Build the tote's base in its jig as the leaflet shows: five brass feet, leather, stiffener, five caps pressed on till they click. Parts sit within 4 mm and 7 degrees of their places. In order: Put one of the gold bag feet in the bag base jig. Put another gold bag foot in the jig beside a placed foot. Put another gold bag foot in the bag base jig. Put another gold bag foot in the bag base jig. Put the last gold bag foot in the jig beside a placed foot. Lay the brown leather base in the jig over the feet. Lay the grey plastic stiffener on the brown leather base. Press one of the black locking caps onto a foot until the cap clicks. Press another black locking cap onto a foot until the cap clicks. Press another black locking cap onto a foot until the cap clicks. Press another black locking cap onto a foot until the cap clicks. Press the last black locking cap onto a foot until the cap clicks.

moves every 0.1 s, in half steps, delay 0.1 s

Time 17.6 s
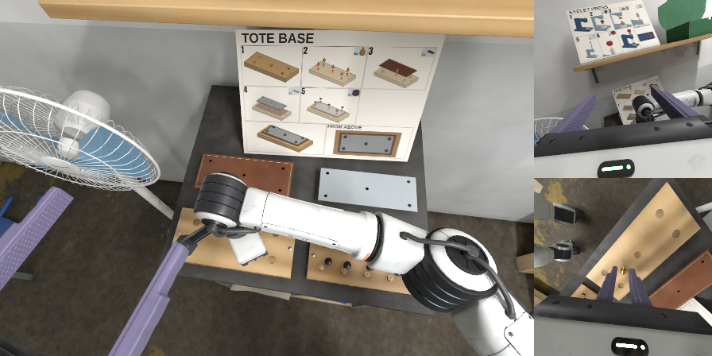C565 R478661283503600502457500590027e547604261 L457569269539507592592507461128e410633186

hold
hold
hold
R500502500500502500500
R500506500500506500500
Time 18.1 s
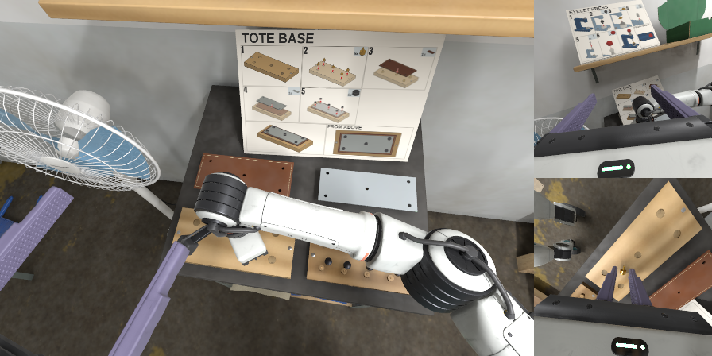C565 R478662283503600501456500590027e547604261 L457569269539507592592507461128e410633186

R499510501500512500500
R499514501501514501500
R499516501501512501500
R499514501500508500500
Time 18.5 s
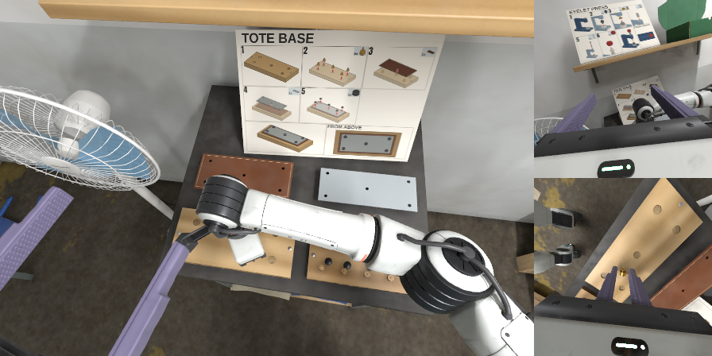C565 R478664284503600501463500593027e547605260 L457569269539507592592507461128e410633186

R499516501
R500516500
R500510500
hold
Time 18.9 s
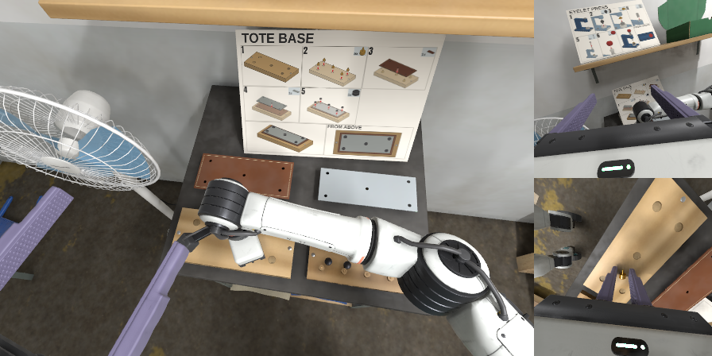C565 R477668284503600501467500594027e547607260 L457569269539507592592507461128e410633186

hold
R500500500500500500473
hold
hold
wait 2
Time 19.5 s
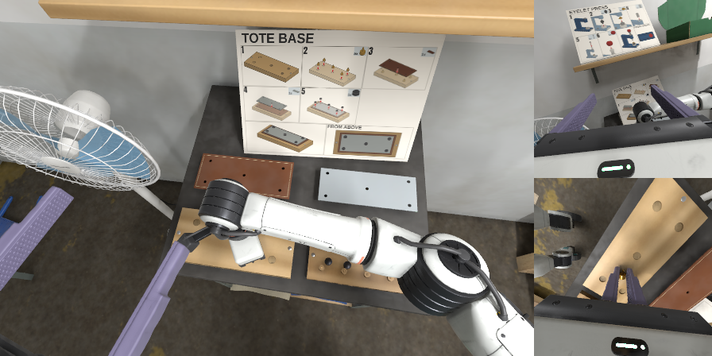C565 R477668284503600501467500594015e547607260 L457569269539507592592507461128e410633186

hold
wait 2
R500490500
R500478500e501498499
R500464500496498507500
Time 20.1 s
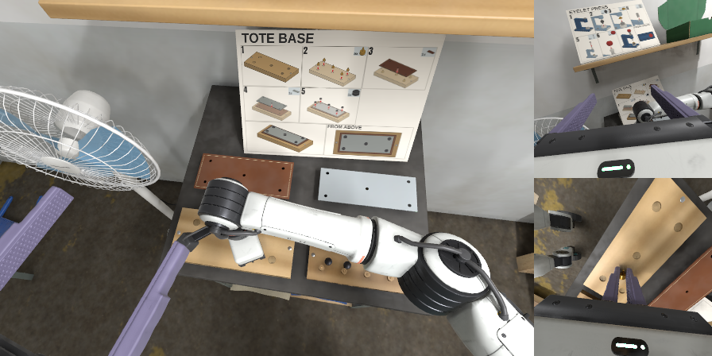C565 R477666284503600501467500594015e547607260 L457569269539507592592507461128e410633186

R500458497492496514500
R500466500488492522500
R500482500484490529500
R499494499481490532500
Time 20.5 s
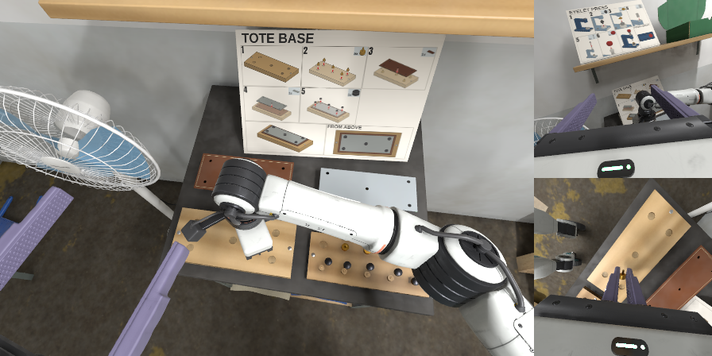C565 R477659284490599494462502593015e552606263 L457569269539507592592507461128e410633185

R499496499481490532500
R499496499481490532500
R500496497483490533500
R500496497483490533500
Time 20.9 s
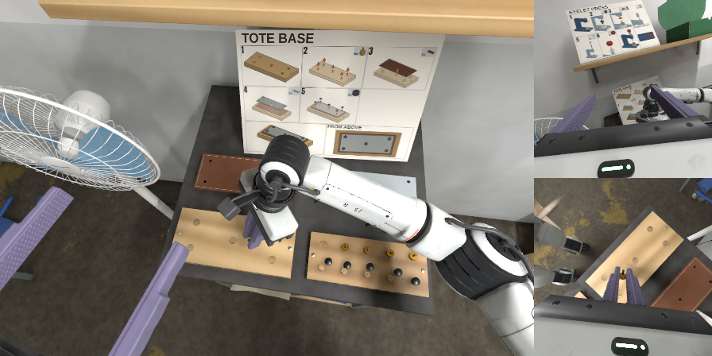C565 R477658283468592479455504589015e563613265 L457569269539507592592507461128e410633185

R499496499484490532500
R499498501483490530500
R500498500481488532500
R500498500483488533500
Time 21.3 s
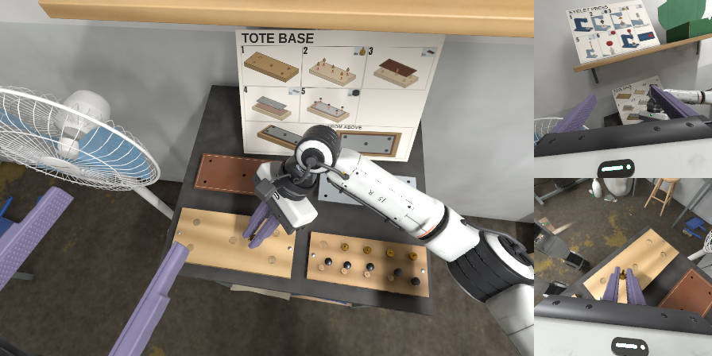C565 R477657283451581466448504585015e570620264 L457569269539507592592507461128e410633185

R500500500484490532500
R501504499484492529500
R501512499484492526500
R500526500489494517500
